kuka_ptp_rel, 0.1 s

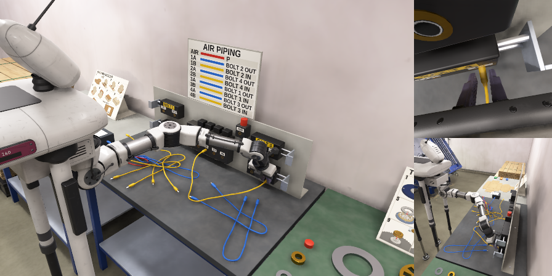R joints 0 94 98 65 -69 -73 -69, 897 -345 927, 50 0 -87, -1 -100 -1, 23. Torso joints 649. Base. Camera -150 -853 1705, 69 57 -46, 65 -76 4

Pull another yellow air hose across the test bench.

PTP_REL {A1 -0.92, A2 0.82, A3 -0.64, A4 2.04, A5 -0.18, A6 -1.16, A7 -0.98}
